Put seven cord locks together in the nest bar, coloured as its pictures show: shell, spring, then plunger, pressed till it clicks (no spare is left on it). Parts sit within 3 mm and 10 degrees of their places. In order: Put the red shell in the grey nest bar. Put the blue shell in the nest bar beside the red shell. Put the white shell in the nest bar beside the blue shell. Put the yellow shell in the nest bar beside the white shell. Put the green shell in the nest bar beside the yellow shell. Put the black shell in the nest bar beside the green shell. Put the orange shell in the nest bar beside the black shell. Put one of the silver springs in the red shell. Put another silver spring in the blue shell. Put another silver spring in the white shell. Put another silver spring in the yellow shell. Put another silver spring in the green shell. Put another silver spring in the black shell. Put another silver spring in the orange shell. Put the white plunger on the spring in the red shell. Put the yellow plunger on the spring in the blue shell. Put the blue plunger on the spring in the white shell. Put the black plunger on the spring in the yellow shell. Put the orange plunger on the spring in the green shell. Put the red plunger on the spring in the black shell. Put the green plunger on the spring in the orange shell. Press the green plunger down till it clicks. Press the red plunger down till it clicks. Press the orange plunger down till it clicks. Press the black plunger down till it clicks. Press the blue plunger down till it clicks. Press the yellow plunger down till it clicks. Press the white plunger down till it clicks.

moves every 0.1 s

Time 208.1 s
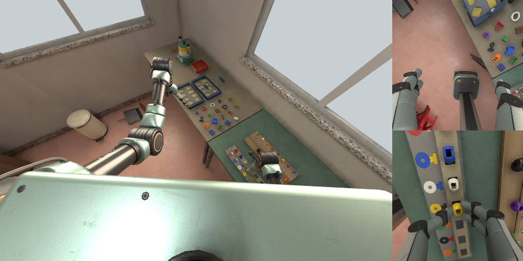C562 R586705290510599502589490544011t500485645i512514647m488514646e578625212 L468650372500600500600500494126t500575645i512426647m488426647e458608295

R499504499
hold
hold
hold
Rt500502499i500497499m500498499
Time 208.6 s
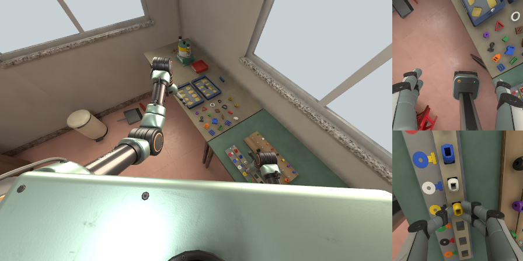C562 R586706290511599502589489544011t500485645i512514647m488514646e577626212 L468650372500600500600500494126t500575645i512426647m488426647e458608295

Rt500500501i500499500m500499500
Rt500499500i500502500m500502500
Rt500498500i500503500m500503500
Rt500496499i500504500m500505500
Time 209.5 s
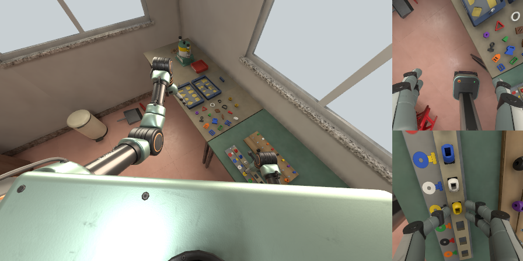C562 R586706290511599502589489544026t500478645i512521647m488521646e577626212 L468650372500600500600500494126t500575645i512426647m488426647e458608295

Rt500499500
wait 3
R500495499
R500488499
R505485498500499500500
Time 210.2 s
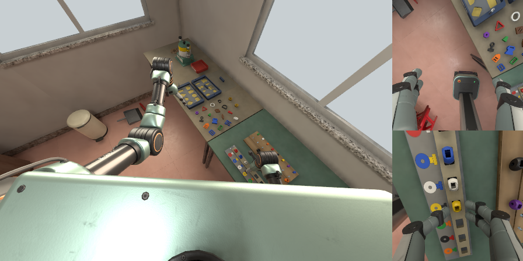C562 R586704290511599502589489544027t500477645i512521647m488521646e577625211 L468650372500600500600500494126t500575645i512426647m488426647e458608295

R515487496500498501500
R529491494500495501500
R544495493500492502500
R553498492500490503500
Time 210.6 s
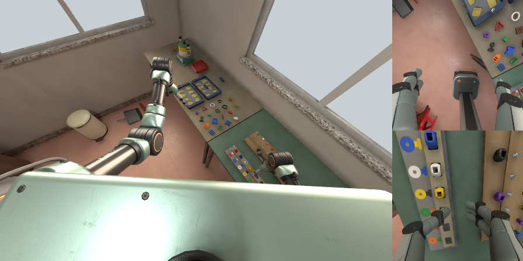C562 R601700287509600503585491551027t500477645i512521647m488521646e592620210 L468650372500600500600500494126t500575645i512426647m488426647e458608295

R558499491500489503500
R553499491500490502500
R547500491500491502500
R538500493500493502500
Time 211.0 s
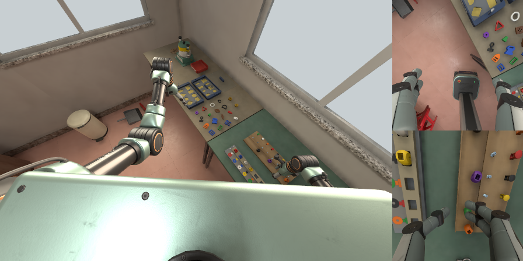C562 R622700284504600503578495563027t500477645i512521647m488521646e612607211 L468650372500600500600500494126t500575645i512426647m488426647e457608295

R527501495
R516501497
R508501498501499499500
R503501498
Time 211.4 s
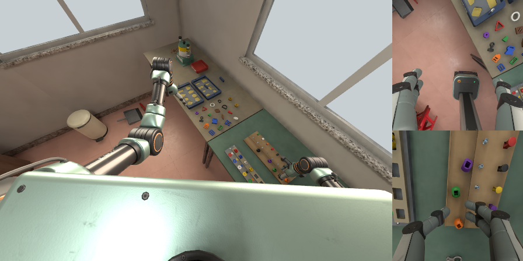C562 R628701283504600504576494565027t500477645i512521647m488521646e617603212 L468650372500600500600500494126t500575645i512426647m488426647e457608295

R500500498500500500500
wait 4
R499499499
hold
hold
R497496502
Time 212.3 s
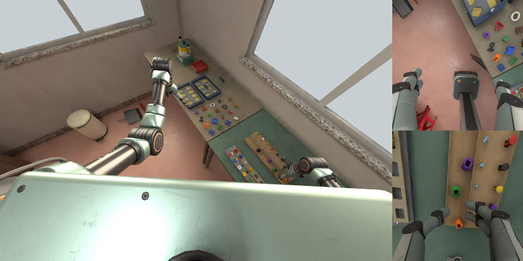C562 R628701283504600504576495565027t500477645i512521647m488521646e617603212 L468650372500600500600500494126t500575645i512426647m488426647e457608295

R494494505500499500500
R490495509
R487498511500498500500
R488500511
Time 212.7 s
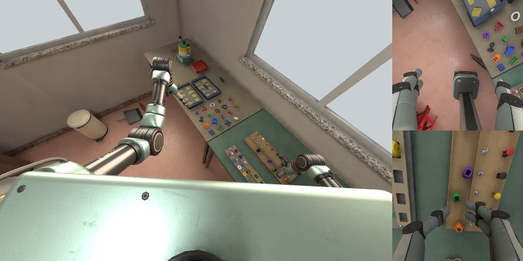C562 R625700287504600504575495566027t500477645i512521647m488521646e615605214 L468650372500600500600500494126t500575645i512426647m488426647e457608295

R492502506
R496502502
R498502500
hold
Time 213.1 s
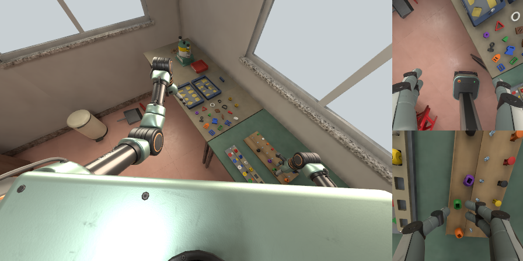C562 R623701288504600504575495566027t500477645i512521647m488521646e612608215 L468650372500600500600500494126t500575645i512426647m488426647e457608295

hold
hold
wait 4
R500503499
R500508500
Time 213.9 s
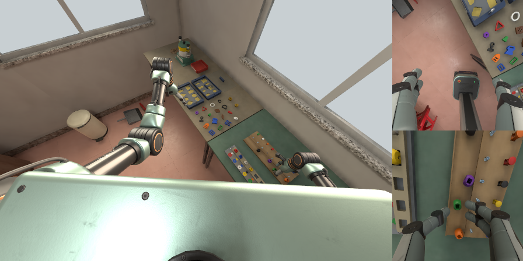C562 R623702288504600504575495566027t500477645i512521647m488521646e612609215 L468650372500600500600500494126t500575645i512426647m488426647e457608295

R499511500
R499511500500500499500
R499508499
R499504499
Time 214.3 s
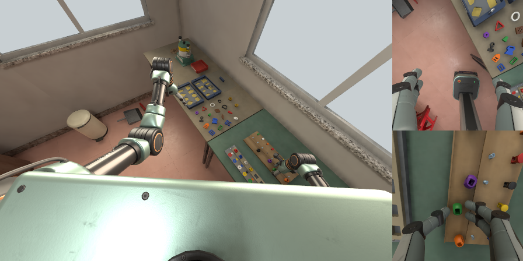C562 R623707289504600503575495566027t500477645i512521647m488521646e608612217 L468650372500600500600500494126t500575645i512426647m488426647e457608295

hold
hold
R500499499
hold
Rt500504500i500495499m500497500
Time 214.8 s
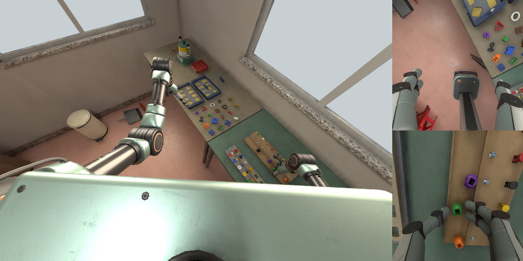C562 R623708289504600504575495566027t500477645i512521647m488521646e608612217 L468650372500600500600500494126t500575645i512426647m488426647e457608295

Rm500496500
Rt500504500i500495500
Rt500504500i500496500m500496500
Rt500504500i500496500m500496500
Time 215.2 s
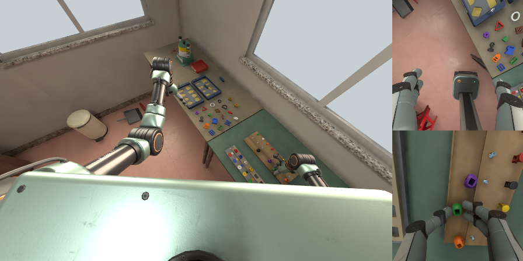C562 R623707289504600504575495566018t500482645i512516647m488518646e608612217 L468650372500600500600500494126t500575645i512426647m488426647e457608295

Rt500504500m500496500
Rt500501500i500499500m500499500
Rt500504498i500497499m500498499
R499498499t500505498i500496499m500497499
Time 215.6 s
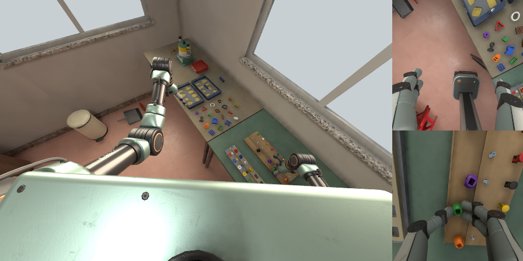C562 R623707289504600504575495566013t500485645i512515647m488515646e608612217 L468650372500600500600500494126t500575645i512426647m488426647e457608295

R499493499t500506498i500495498m500496499
R498487499
R493482497500501500500t500504499i500495498
R486480495500503500500
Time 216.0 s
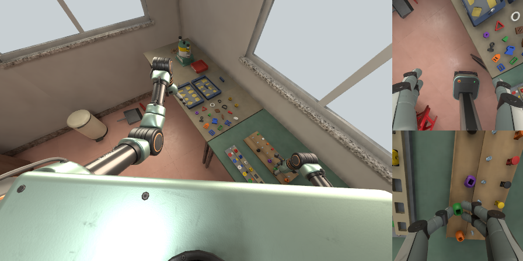C562 R622702288504600503575495565011t500485645i512514646m488514646e610610215 L468650372500600500600500494126t500575645i512426647m488426647e457608295

R472485491500505500500
R461492488500507500500
R455497485500508500500
R454499485500508500500
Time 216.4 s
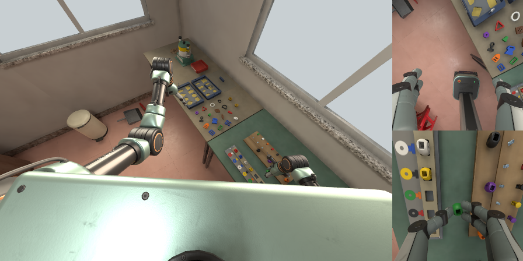C562 R606699284505600503582494558011t500485645i512514646m488514646e606611208 L468650372500600500600500494126t500575645i512426647m488426647e457608295

R461500488500507500500
R468500490500505500500
R479500493500503500500
R485501495
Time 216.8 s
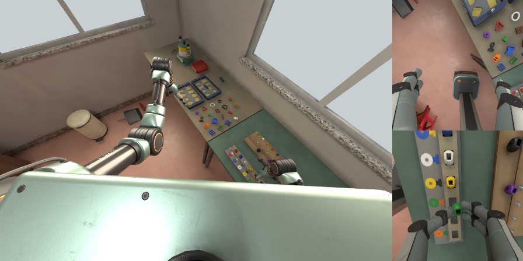C562 R595700280505600503585494552011t500485645i512514646m488514646e595616203 L468650372500600500600500494126t500575645i512426647m488426647e458608295

R491501497
R495501498
hold
R499500499
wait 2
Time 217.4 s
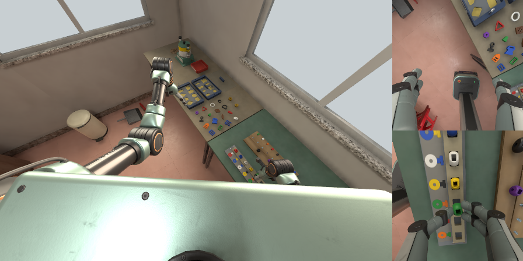C562 R593701280505600503585494552011t500485645i512514646m488514646e592617203 L468650372500600500600500494126t500575645i512426647m488426647e458608295

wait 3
R499503498500503499500
R499507498500505499500
R499510499500507498500
R499511500500507498500
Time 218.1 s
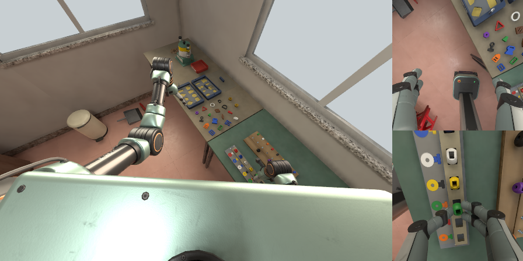C562 R593703279506600502587494548011t500485645i512514646m488514646e590618203 L468650372500600500600500494126t500575645i512426647m488426647e458608295

R499508499
R499503499500501499500
R500501499
hold
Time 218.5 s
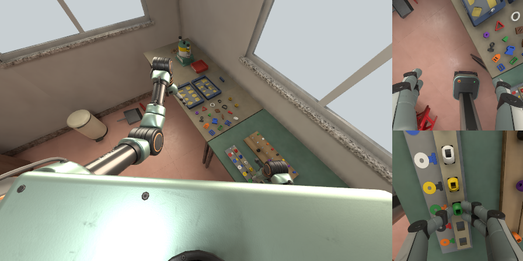C562 R593706279508600502590492544011t500485645i512514646m488514646e587620204 L468650372500600500600500494126t500575645i512426647m488426647e458608295

hold
hold
Rt500502499i500498499m500499499
R499499499t500501500i500499500m500499500
Rt500498500i500502500m500502500
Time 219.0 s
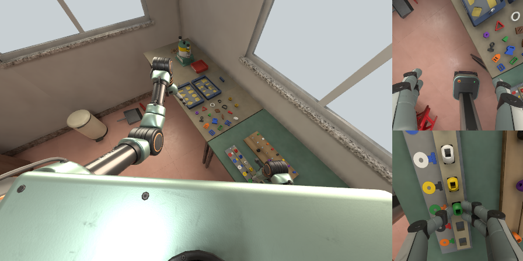C562 R593706280508600502590492544012t500485645i512514646m488514646e587620204 L468650372500600500600500494126t500575645i512426647m488426647e458608295

Rt500497500i500503500m500503500
Rt500496500i500504500m500504500
Rt500495500i500505500m500505500
Rm500505500
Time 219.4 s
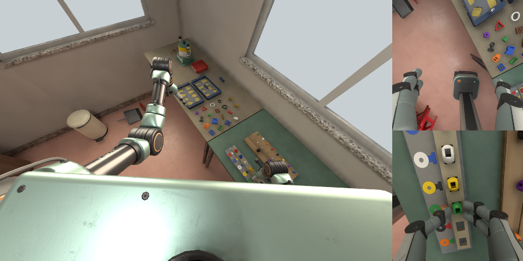C562 R593706279508600502590492544021t500480645i512519646m488518646e587620204 L468650372500600500600500494126t500575645i512426647m488426647e458608295

Rt500497500i500503500
Ri500502500
hold
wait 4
R499495499
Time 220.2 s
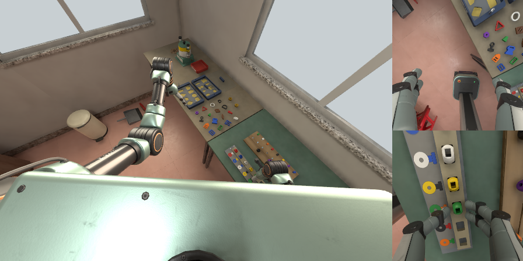C562 R593706279508600502590492544026t500478645i512521646m488521646e587620204 L468650372500600500600500494126t500575645i512426647m488426647e458608295

R499488499
R501484504500501500500
R504485514500502500500
R509490529500505501500
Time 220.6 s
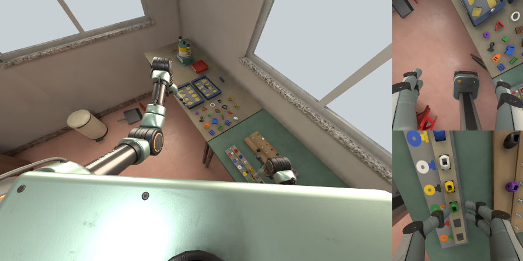C562 R594701283508600502590492542026t500478645i512521646m488521646e590619205 L468650372500600500600500494126t500575645i512426647m488426647e458608295

R513495543500508501500
R515498553501509501500
R515499555501510501500
R514499551501510501500
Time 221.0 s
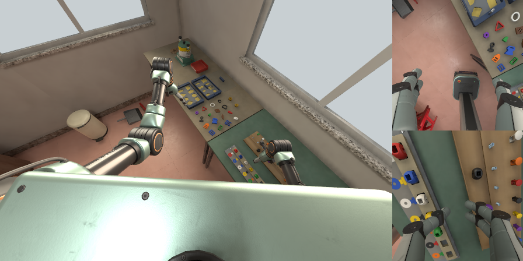C562 R600700304506600501595494529026t500478645i512521646m488521646e591624223 L468650372500600500600500494126t500575645i512426647m488426647e457608295

R513499547501509501500
R510500536500506501500
R508500527
R504501516
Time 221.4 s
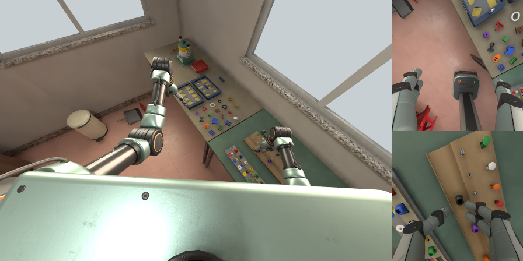C562 R605701319505600501597495522026t500478645i512521646m488521646e590625240 L468650372500600500600500494126t500575645i512426647m488426647e458608295

R502501508501500499500
R501501503
R500500500
hold
hold
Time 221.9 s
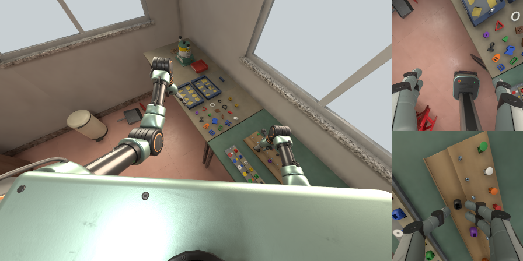C562 R605701320505600501597494522026t500478645i512521646m488521646e589625243 L468650372500600500600500494126t500575645i512426647m488426647e458608295

hold
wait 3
R500503499500497500500
R501508500500493500500
R501512500500491500500
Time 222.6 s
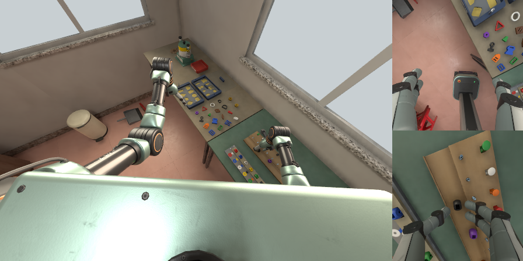C562 R606703320505600501596495526026t500478645i512521646m488521646e589625244 L468650372500600500600500494126t500575645i512426647m488426647e458608295

R500512500500491500500
R499508499500494500500
R499504499
hold
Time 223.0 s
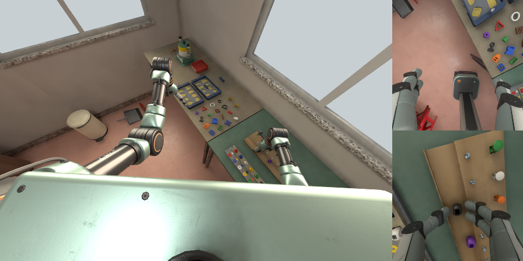C562 R606707321505600502594495535026t500478645i512521646m488521646e588625245 L468650372500600500600500494126t500575645i512426647m488426647e458608295

hold
hold
Rt500505500i500496500m500496500
hold
Ri500496500
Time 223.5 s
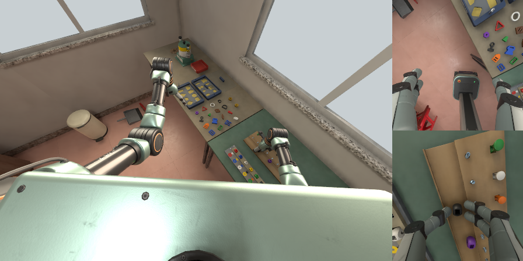C562 R606707321505600502594495535021t500481645i512519646m488519646e588625245 L468650372500600500600500494126t500575645i512426647m488426647e458608295

Rt500505500i500495500m500496500
Rm500496500
Ri500496500
Ri500499500m500501500
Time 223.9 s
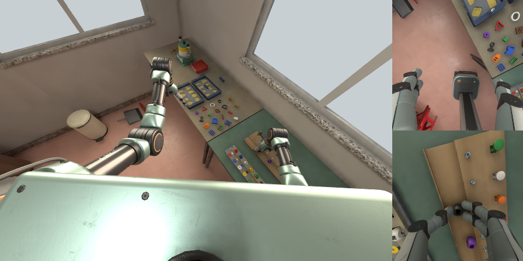C562 R606707321505600502594495535013t500485646i512515647m488516646e588625245 L468650372500600500600500494126t500575645i512426647m488426647e458608295

Rt500504498i500497499m500498499
Rt500506498m500497499
Rt500506498i500495498m500496499
R499495499m500496499
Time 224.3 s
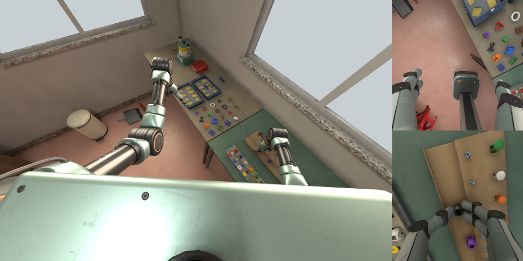C562 R606707321505600502594495535012t500486645i512515647m488516646e588625245 L468650372500600500600500494126t500575645i512426647m488426647e458608295

R499488499
R499483494500499500500
R498480485500498500500
R496484470500497500500
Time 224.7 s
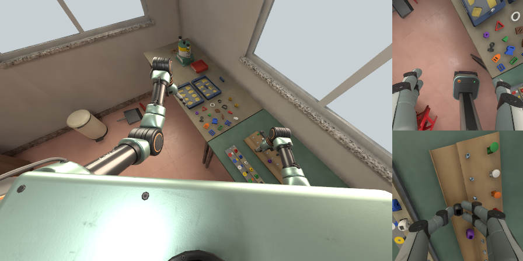C562 R605702318505600502593495536012t500486645i512515646m488515646e590625240 L468650372500600500600500494126t500575645i512426647m488426647e458608294

R495491456500495500500
R494497448500494500500
R493499444500493500500
R493499445500493500500
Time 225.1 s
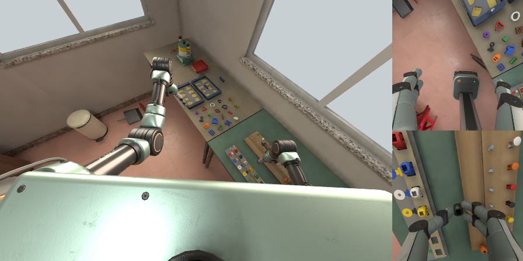C562 R603700299505600502590494543012t500486645i512515646m488515646e595621220 L468650372500600500600500494126t500575645i512426647m488426647e458608295

R493499444500493500500
R494499449500494501500
R494500454500495501500
R495501463
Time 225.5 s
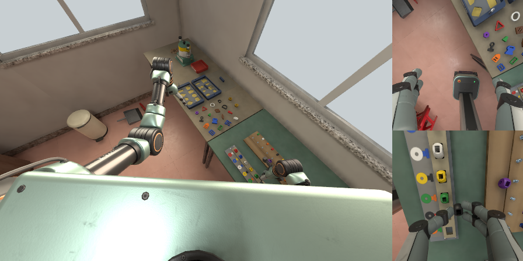C562 R600700278504600503586495551012t500486645i512515646m488515646e602611202 L468650372500600500600500494126t500575645i512426647m488426647e458608295

R496501474500499500500
R498501484
R498501491
R499501495
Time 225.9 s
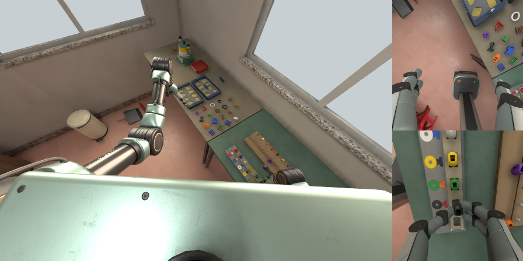C562 R599700270504600503585495552012t500486645i512515646m488515646e603607197 L468650372500600500600500494126t500575645i512426647m488426647e458608295

hold
hold
hold
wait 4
R498503499
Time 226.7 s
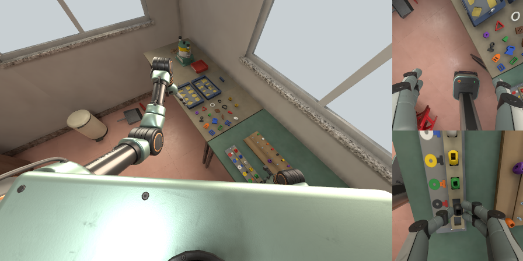C562 R599701269504600503585495552012t500486645i512515646m488515646e603607196 L468650372500600500600500494126t500575645i512426647m488426647e457608295

R497508499500501500500
R498511499500502500500
R499510499
R500507499
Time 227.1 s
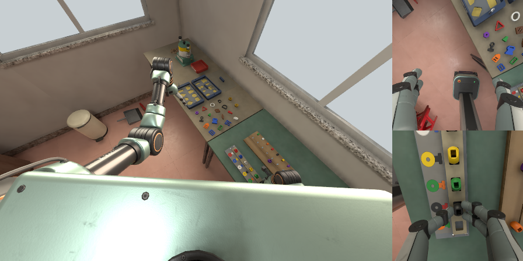C562 R599705269504600503586495550012t500486645i512515646m488515646e599610197 L468650372500600500600500494126t500575645i512426647m488426647e458608295

R500504499
R499501499
hold
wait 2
Rt500502499i500498499m500498499
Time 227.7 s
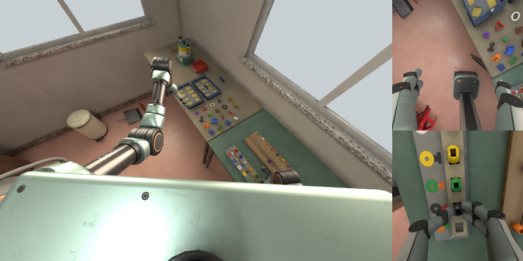C562 R599706269504600503586495550012t500486645i512515646m488515646e598611197 L468650372500600500600500494126t500575645i512426647m488426647e458608295

Rt500501500i500499500m500499500
Rt500498500i500502500m500502500
Rt500497500i500503500m500503500
Rt500496500i500504500m500504500
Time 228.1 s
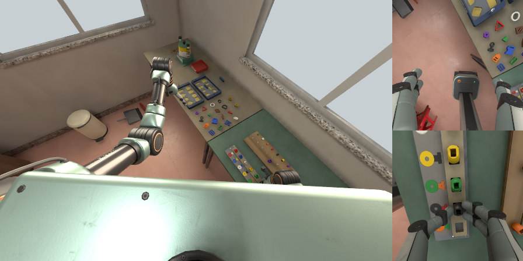C562 R599706269504600503586495550014t500485645i512516647m488516646e598611197 L468650372500600500600500494126t500575645i512426647m488426647e458608295

Rt500494500i500505500m500505500
Rm500503500
Rt500496500m500502500
hold
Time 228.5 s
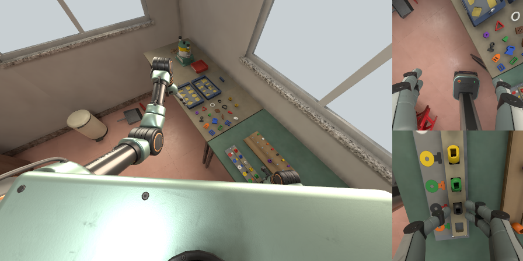C562 R599706269504600503586495550025t500478645i512521647m488521646e598611197 L468650372500600500600500494126t500575645i512426647m488426647e458608295

hold
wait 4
R500495499
R499489499
R504485500500499500500
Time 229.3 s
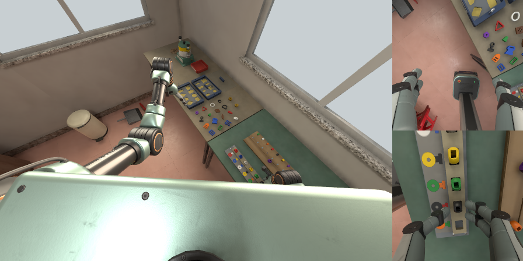C562 R599703269504600503586495550026t500477645i512521647m488521646e600609197 L468650372500600500600500494126t500575645i512426647m488426647e458608295

R513485501500495500500
R523489501500490500500
R530495502500484500500
R534498503500481500500
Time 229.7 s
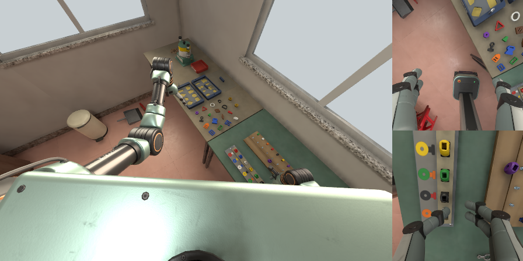C562 R609700270504600503576495564026t500477645i512521647m488521646e611602199 L468650372500600500600500494126t500575645i512426647m488426647e457608295

R536499504500480499500
R534499503501481499500
R534499503501481500500
R533499502500481500500
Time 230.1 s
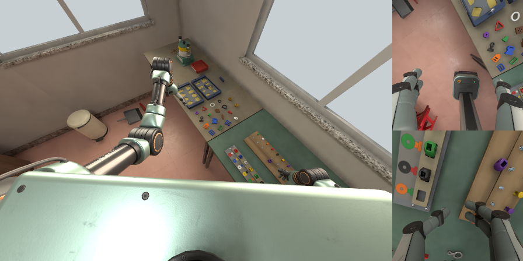C562 R622700272503600505559495581026t500477645i512521647m488521646e620595204 L468650372500600500600500494126t500575645i512426647m488426647e457608295

R535499503500481500500
R530500503500485499500
R523501502500492499500
R514502500500497500500
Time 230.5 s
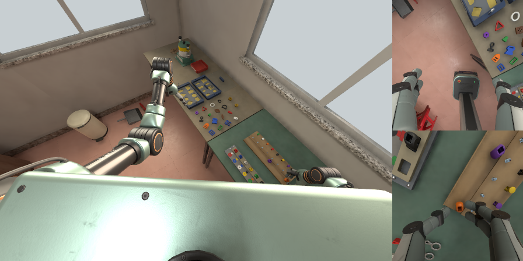C562 R635701273502600505540495591026t500477645i512521647m488521646e624592209 L468650372500600500600500494126t500575645i512426647m488426647e457608295

R507501500
R502500499
R500500499
hold
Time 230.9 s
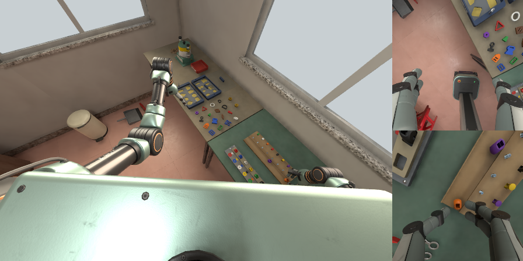C562 R637702273502600505540495592026t500477645i512521647m488521646e624593209 L468650372500600500600500494126t500575645i512426647m488426647e457608295

hold
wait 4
R499503500
R500508501
R500511500500499499500
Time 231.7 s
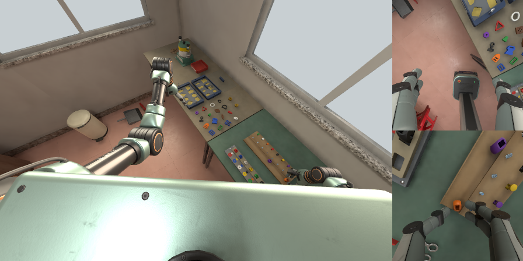C562 R637703273502600505540495592026t500477645i512521647m488521646e622595210 L468650372500600500600500494126t500575645i512426647m488426647e457608295

R499512499
R499509499
R499504499
hold
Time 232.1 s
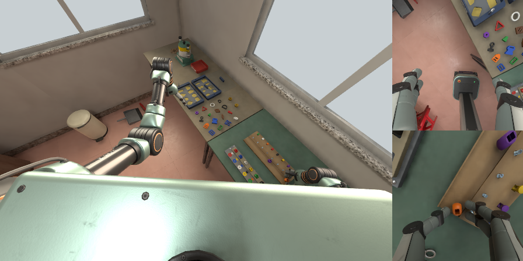C562 R637707274502600505539495592026t500477645i512521647m488521646e619600210 L468650372500600500600500494126t500575645i512426647m488426647e457608295

R499499499
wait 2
Rt500505500i500495500m500496500
hold
Rt500505500i500495500m500496500
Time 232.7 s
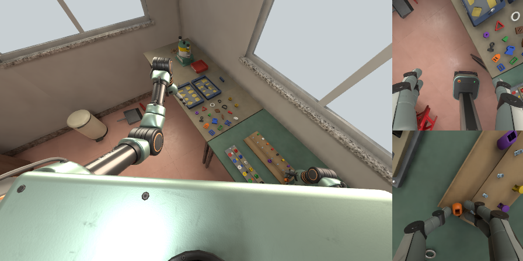C562 R637707273503600505539495592021t500481645i512518647m488519646e619600210 L468650372500600500600500494126t500575645i512426647m488426647e457608295

Rt500505500i500495500m500496500
R499499499t500504500i500496500m500496500
Rt500501500i500499500m500501500
Rt500503499i500497499m500498500
